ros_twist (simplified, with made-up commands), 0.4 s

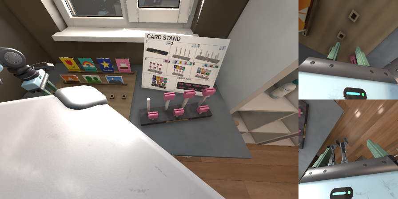R 375 -270 286, 1 1 -100, -1 -100 -1, 110. L 146 653 70, 4 -3 -100, -53 -85 1, 48. Base. Head 38 54. Camera 191 45 481, 46 36 -81, 61 -79 0

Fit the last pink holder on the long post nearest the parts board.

right_twist: {linear: {x: 0.000, y: 0.000, z: 0.000}, angular: {x: 0.00, y: 0.00, z: 0.00}}
right_gripper: {position: 0.110}
left_twist: {linear: {x: -0.026, y: 0.053, z: 0.008}, angular: {x: -0.22, y: -0.27, z: -0.62}}
left_gripper: {position: 0.054}
cmd_vel: {linear: {x: 0.000, y: 0.000}, angular: {z: 0.000}}
head: {pan: 0.00, tilt: 0.00}
